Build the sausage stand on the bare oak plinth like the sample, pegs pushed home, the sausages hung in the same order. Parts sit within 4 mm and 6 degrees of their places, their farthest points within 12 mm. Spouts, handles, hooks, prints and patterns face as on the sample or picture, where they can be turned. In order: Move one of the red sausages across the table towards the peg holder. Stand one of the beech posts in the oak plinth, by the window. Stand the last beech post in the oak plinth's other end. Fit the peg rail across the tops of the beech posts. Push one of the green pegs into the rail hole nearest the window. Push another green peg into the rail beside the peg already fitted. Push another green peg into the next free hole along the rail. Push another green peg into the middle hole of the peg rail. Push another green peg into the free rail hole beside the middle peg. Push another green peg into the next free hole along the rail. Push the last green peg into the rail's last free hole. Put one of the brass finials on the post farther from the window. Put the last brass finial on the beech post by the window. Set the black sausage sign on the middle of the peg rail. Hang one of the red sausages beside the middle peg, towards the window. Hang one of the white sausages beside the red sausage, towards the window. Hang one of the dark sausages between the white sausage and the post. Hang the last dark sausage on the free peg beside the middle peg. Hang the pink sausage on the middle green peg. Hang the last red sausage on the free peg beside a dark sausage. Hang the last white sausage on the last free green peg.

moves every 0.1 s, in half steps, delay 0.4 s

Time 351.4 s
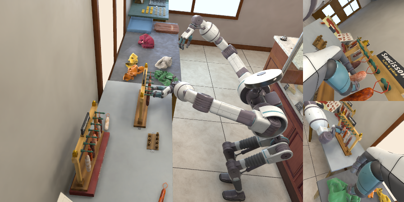C539 R595748760500600500419500441037t522529653i530587655m506586654e705759770 L520787638400499501501498600011t522466653i524424655m509444579e606753567

L497502501t500498499i500503499
Lt500501500i500499500
hold
Li500499500
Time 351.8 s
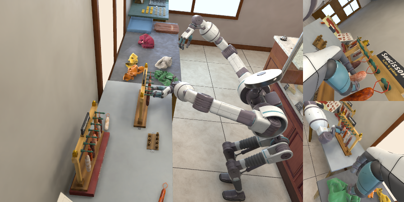C539 R595748760500600500419500441037t522529653i530587655m506586654e705759770 L521787638400499502502498600011t522466653i524424655m509444579e606753567

L502500501t500501500i500499500
L509500500t500503500i499497500
L521500499t500506500i499492500m500501503
L538500498500498500500t500505500m500499506
L553502496502498501500t500499500i500498500m500499509e508468506
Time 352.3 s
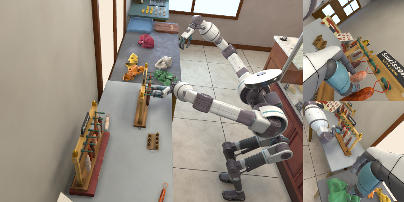C539 R595748760500600500419500441037t522529653i530587655m506586654e705759770 L520788638400499502502498600014t522468653i523422655m509444579e606753567

L550508479507494503500t500501500i500498500m500500507e517442515
L540510457513490506500t500504500i500495499e519438516
L522520433520484509500i499494499m499500503e513456500
L509524416528478511500i499495500m499500503e507472486
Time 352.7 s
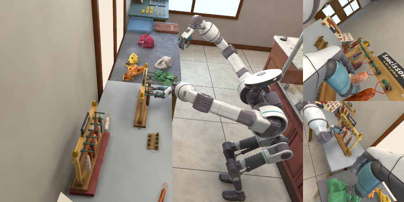C539 R595748760500600500419500441037t522529653i530587655m506586654e705759770 L525788638400499501501498600022t522472653i523415655m509445581e606752567

L501528408530476512500t500501500e501484474
L501524408529476514500m500500502e497494468
L502524410529476514500m500500502e495500463
L502522415530476512500e495502458
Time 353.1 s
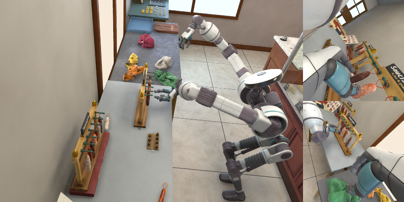C539 R596748760500600500419500441037t522529653i530587655m506586654e705759770 L533790629400494495496489599027t522475653i522411654m509445589e609741568

L502518419529476514500m500501501e495502458
L503516422529476514500m500501501e494506455
L503514427529476514500e494510451
L502512430529476514500e497508450
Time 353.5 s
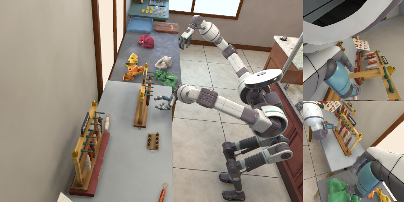C539 R595748760500600500419500441037t522529653i530587655m506586654e705759770 L534795609404487477483467593029t521476653i522408655m508445591e609739561

L502510435529476514500e499506451
L502506439527476513500
L503504442527476513500
L502502444527476513500e502506448
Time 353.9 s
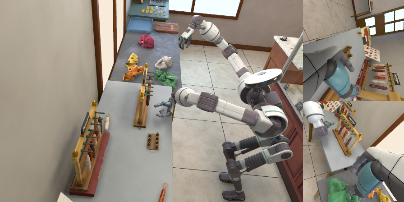C539 R595748760500600500419500441037t522529653i530587655m506586654e705758770 L535799592410484459473446580029t521476653i522408655m508446593e608740551

L502500448527476513500e508486464
L502496453526476515500e511476472
L502494457526476515500
L502490459527476513500
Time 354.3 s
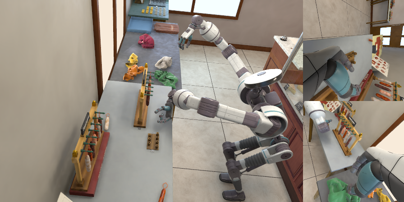C539 R595748760500600500419500441037t522529653i530587655m506586654e705759770 L536800580419485443467431564029t521476653i522408655m508446593e607742541

L503492460527474513500e511484468
L503490461527474513500e515472474
L503486466527476513500e514480465
L503488461527476513500
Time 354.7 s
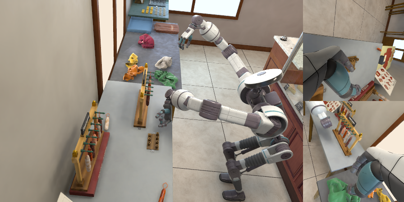C539 R595748760500600500419500441037t522529653i530587655m506586654e705758770 L537800567433491426466415540029t521476653i522408655m508446593e609740533

L502490457525474512500
L501492456525474512500
L499492455526474515500
L500490453526474515500
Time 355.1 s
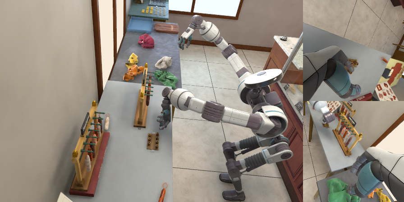C539 R595748760500600500419500441037t522529653i530587655m506586654e705758770 L538798559449502414470406516029t521476653i522408655m508446593e611737526

L502492453525476514500
L501494450525476514500e523500442
L500494447525474514500e524500443
L500494447526474515500e526504439
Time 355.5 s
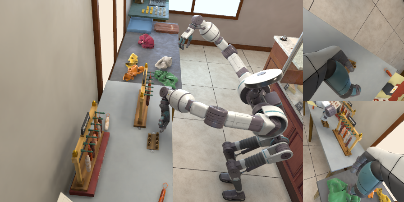C539 R595748760500600500419500441037t522529653i530587655m506586654e705758770 L539797549465515408478403493029t521476653i522408655m508446593e613738515

L499496445526474515500e528510436
L500496443525474514500e529510438
L499498440525476514500e532512436
L499500440525476514500
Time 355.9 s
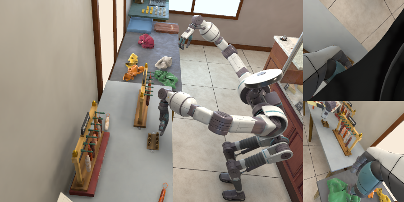C539 R595748760500600500419500441037t522529653i530587655m506586654e705759770 L540796539480529407492404472029t521476653i522408655m508446593e618738503

L500500438525474514500e535524435
L499502436525474514500e538530434
L500500434525474514500e539528436
L500500434525474514500e544520439
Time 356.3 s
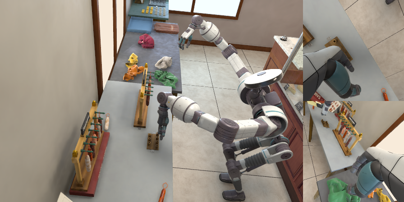C539 R595748760500600500419500441037t522529653i530587655m506586654e705758770 L541796529492543410506410456029t521476653i522408655m508446593e624741489

L501502432524474515500e545518442
L500504429524474515500e547520442
L498506428524474515500e549526443
L499506427524474515500e550524446
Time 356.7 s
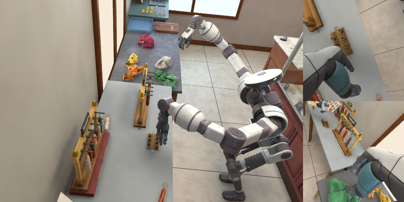C539 R595748760500600500419500441037t522529653i530587655m506586654e705758770 L541797514504561421527423442029t521476653i522408655m508446593e631746476

L500508425525474514500e551526449
L499506422525474514500e554526450
L500510420524474515500e553528452
L500510420524474515500e552528456
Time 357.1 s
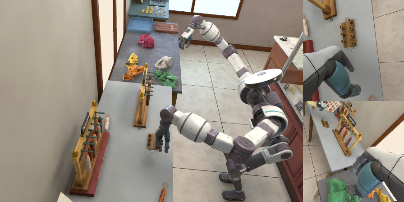C539 R595748760500600500419500441037t522529653i530587655m506586654e705758770 L542798502510573433544436437029t521476653i522408655m508446593e641750464

L501512419524474515500e550528459
L501514419524474515500e551526462
L499512418524472515500e549524466
L500512416522472515500e548524469
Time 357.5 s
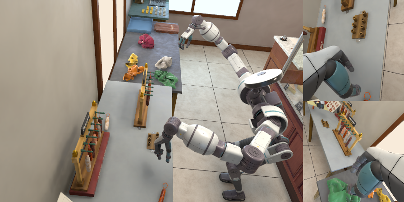C539 R595748760500600500419500441037t522529653i530587655m506586654e705758770 L541801485514586451564455438029t521476653i522408655m508446593e651756454

L500514414522474515500e547528471
L501514417524474515500e546528473
L501514417524474515500e544520476
L501516421522474515500
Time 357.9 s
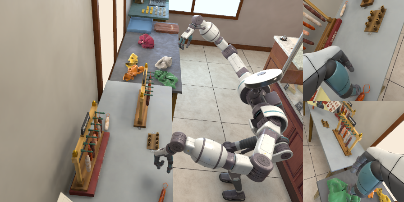C539 R595748760500600500419500441037t522529653i530587655m506586654e705758770 L541803471512594468578471445029t521476653i522408655m508446593e662761446

L502524435518478513500
L501532450514484509500
L499532473506492505500
L501526489503496504500
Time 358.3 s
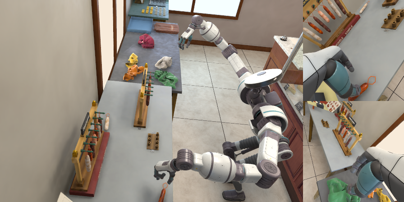C539 R595748760500600500419500441037t522529653i530587655m506586654e705758770 L541806454507599487590488458029t521476653i522408655m508446593e671766440

L500512500
L502504501500500500500
hold
hold
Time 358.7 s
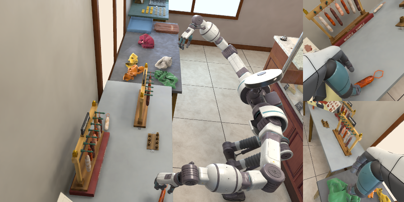C539 R595748760500600500419500441037t522529653i530587655m506586654e705759770 L541812441500600500596500471029t521476653i522408655m508446593e676770438

L499504502
L501510503
L503520504
L504530502
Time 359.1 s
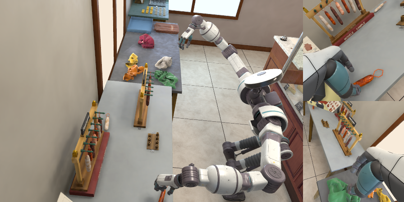C539 R595748760500600500419500441037t522529653i530587655m506586654e705758770 L541814441499600500596501471029t521476653i522408655m508446593e677771437

L502538501
L502542501t500498500i500503500
L500538500t500495500i501506500
L500532500i501506500
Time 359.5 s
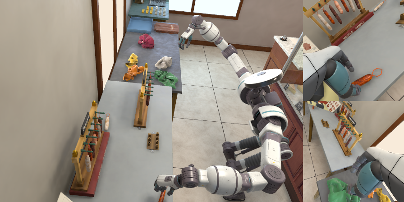C539 R595748760500600500419500441037t522529653i530587655m506586654e705758770 L541817442499600500596501471029t521476653i522408655m508446593e677771437

L501522498t500496500i501506500
L501512498t500496500i500506500
L500504500t500496500i500506500
Lt499496500i500506500
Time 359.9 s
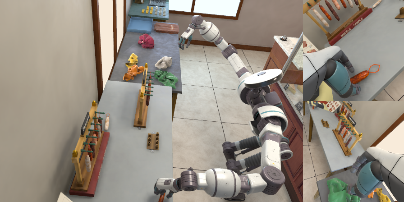C539 R595748760500600500419500441037t522529653i530587655m506586654e705758770 L541825442500600500596501471024t522473653i522412655m508446593e678773437

Lt500496500i501506500
Lt500496500i501506500
Lt500496500i501506500
Lt500500499i500502500
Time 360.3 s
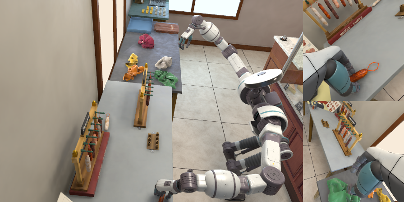C539 R595748760500600500419500441037t522529653i530587655m506586654e705758770 L541827442499600500596501471016t522469653i523419655m508446593e678774437

Lt500496499i500505498m500500499
Lt501492498i501508497m500500496
Lt501488498i502510497
Lm500500496
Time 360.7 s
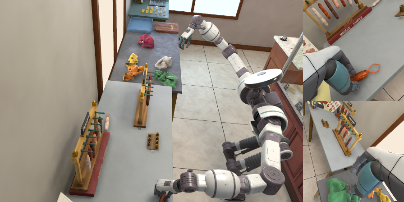C539 R595748760500600500419500441037t522529653i530587655m506586654e705758770 L541827442499600500596501471010t521466654i524424656m508446593e678774437

L500498500m500500496
L500490500i501510497m500500496
L500480500m500500496e498486499
L499462502m500500496e495484502
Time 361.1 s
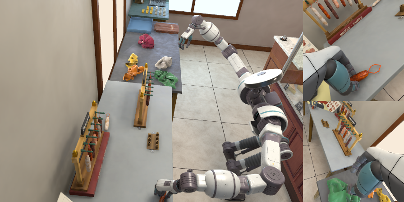C539 R595748760500600500419500441037t522529653i530587655m506586654e705758770 L541828442499600500596501471009t522465653i524426655m508446590e678774437

L499448506498502499500
L496450522493506497500m500500496
L490458540486512493500
L484468563480520491500
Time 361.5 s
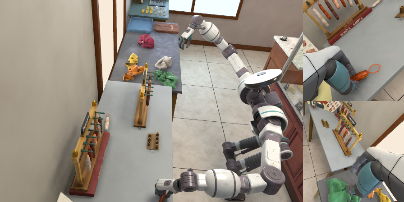C539 R595748760500600500419500441037t522529653i530587655m506586654e705759770 L541825441500600500596501471008t521464653i524425655m508446585e678773437

L481476577476524489500m500499498
L483482585475526488500e447474528
L483480583475526488500e446472530
L483480583475528488500e442470535
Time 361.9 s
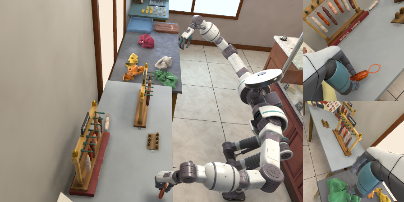C539 R595748760500600500419500441037t522529653i530587655m506586654e705758770 L540815447502600493594496466008t521464653i524425655m508446580e675770438

L483482583475528488500e445472536
L483482583474526490500e445472538
L484484581474526490500e446472541
L485484579475526488500e443468546
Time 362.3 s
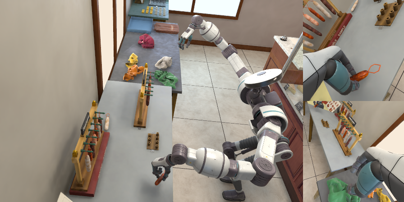C539 R595748760500600500419500441037t522529653i530587655m506586654e705758770 L537811461507597477586483452008t521464653i524425655m508445579e665765443

L486486577475526488500
L485486575475526488500
L487486571475526488500
L488488569475526488500
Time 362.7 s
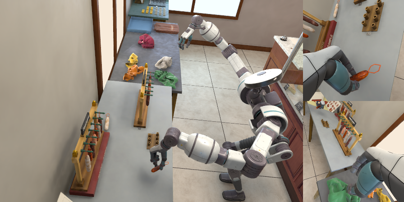C539 R595748760500600500419500441037t522529653i530587655m506586654e705758770 L533807480507589455572464440008t521464653i524425655m509445579e653759451

L488490567474526490500e456472552
L490490564474526490500
L491490562475526488500
L493494558475526488500
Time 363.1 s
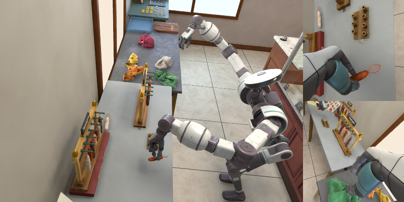C539 R595748760500600500419500441037t522529653i530587655m506586654e705758770 L531804493505580440558449437008t521464653i524425655m508445579e642754462

L492496556475526488500
L492496554475526488500e469478552
L493496552475526488500
L495494548474526490500
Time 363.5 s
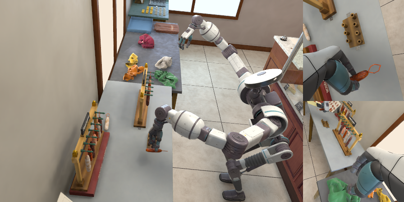C539 R595748760500600500419500441037t522529653i530587655m506586654e705758770 L528801507496565424539431439008t521464653i524425655m509445579e633749473

L496496547474528490500
L496498542475528488500
L497500540475526488500
L496500536475524488500
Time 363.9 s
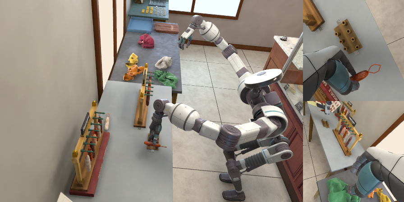C539 R595748760500600500419500441037t522529653i530587655m506586654e705758770 L526800518485550415521417448008t521464653i524425655m509445579e626746484

L497500534475526488500
L498502532474526490500e488484536
L499502530474526490500
L500502529475526488500
